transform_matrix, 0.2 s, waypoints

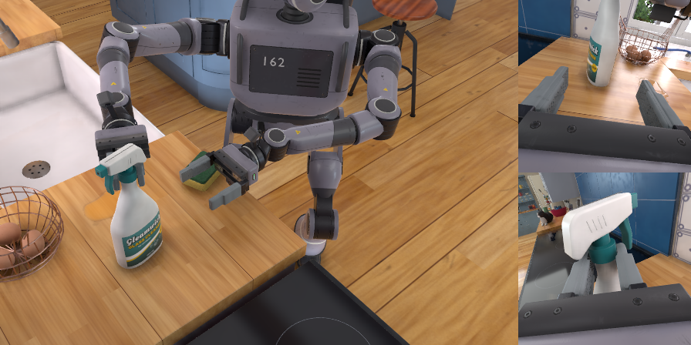R 750 -273 1123, 93 36 -1, 36 -93 0, 32. L 635 -168 1000, 71 -70 -6, -70 -71 1, 94. Camera 1432 -6 1791, -74 -4 -68, -9 100 4
right matrix: 0.006 0.358 0.934 0.750 0.001 -0.934 0.358 -0.273 1.000 -0.002 -0.006 1.123; gripper: 0.032
left matrix: 0.051 -0.700 0.712 0.635 -0.036 -0.714 -0.699 -0.168 0.998 0.010 -0.062 1.000; gripper: 0.094

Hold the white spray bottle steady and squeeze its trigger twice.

right matrix: 0.006 0.308 0.951 0.743 0.000 -0.951 0.308 -0.266 1.000 -0.002 -0.006 1.126; gripper: 0.000
